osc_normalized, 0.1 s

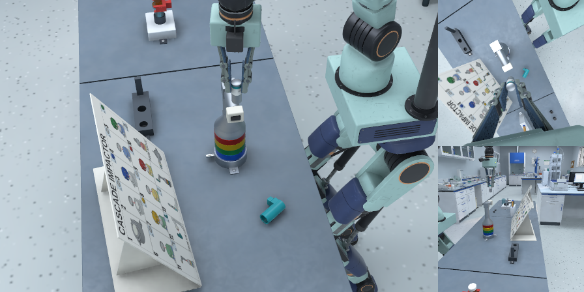R 400 205 1181, 0 -5 -100, -98 22 -1, 20. Base. Camera 552 1170 2068, -7 -66 -74, -99 15 -3

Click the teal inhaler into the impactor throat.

[0.027, -0.036, -0.026, 0.000, 0.000, 0.000, 1.00, 0.000, 0.000, 0.000]
